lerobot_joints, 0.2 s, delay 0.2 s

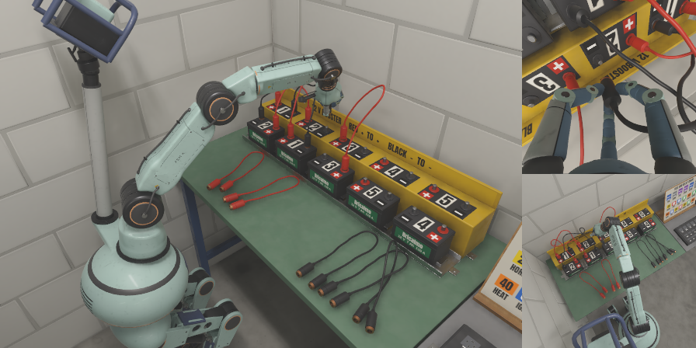R joints 17 29 49 32 72 -59, 671 -68 264, 43 35 -83, 66 51 56, 18, tips 0 -16 146, 16 10 146, -14 8 145. Torso joints 126. Base. Camera -265 -962 949, 46 65 -61, 79 -61 -5
{"j1.pos": 16.7, "j2.pos": 29.1, "j3.pos": 49.0, "j4.pos": 32.4, "j5.pos": 72.0, "j6.pos": -59.0, "grip.pos": 13, "thumb_x.pos": 0.0, "thumb_y.pos": -16.1, "thumb_z.pos": 145.5, "index_x.pos": 15.8, "index_y.pos": 9.8, "index_z.pos": 146.0, "middle_x.pos": -14.4, "middle_y.pos": 8.2, "middle_z.pos": 145.2, "t1.pos": 126.4, "forward.pos": 0.0, "left.pos": 0.0, "turn_left.pos": 0.0}

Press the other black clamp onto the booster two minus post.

{"j1.pos": 12.9, "j2.pos": 33.6, "j3.pos": 49.6, "j4.pos": 32.1, "j5.pos": 65.2, "j6.pos": -58.6, "grip.pos": 3, "thumb_x.pos": 0.0, "thumb_y.pos": 4.6, "thumb_z.pos": 134.0, "index_x.pos": -10.2, "index_y.pos": -6.1, "index_z.pos": 128.1, "middle_x.pos": 11.6, "middle_y.pos": -4.9, "middle_z.pos": 127.2, "t1.pos": 126.4, "forward.pos": 0.1, "left.pos": 0.0, "turn_left.pos": 0.0}
